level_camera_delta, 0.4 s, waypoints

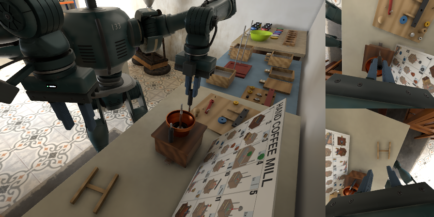R -181 239 256, -1 100 0, -100 -1 9, 40. L 90 291 458, 0 100 1, 82 1 -58, 14. Base. Camera 512, -1 62 79, 100 2 0

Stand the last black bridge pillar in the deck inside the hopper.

R500500500 L500509500500500500486
